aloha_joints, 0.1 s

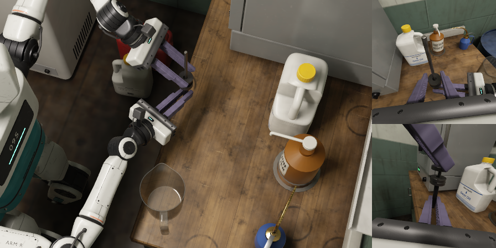R joints 73 -3 -88 84 -157 26 -128, 483 322 129, 39 88 -26, 92 -40 0, 11. L joints 1 106 20 131 -97 58 -133, 485 321 238, 74 -8 -67, -10 -99 0, 38. Torso joints 362. Camera 716 -372 1702, -12 36 -93, 95 30 -1
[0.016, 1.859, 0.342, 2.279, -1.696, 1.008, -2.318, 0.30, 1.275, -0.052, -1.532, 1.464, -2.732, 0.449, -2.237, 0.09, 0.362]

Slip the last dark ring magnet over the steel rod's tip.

[0.007, 1.844, 0.319, 2.294, -1.735, 0.997, -2.302, 0.01, 1.272, -0.052, -1.531, 1.464, -2.735, 0.448, -2.237, 0.01, 0.363]
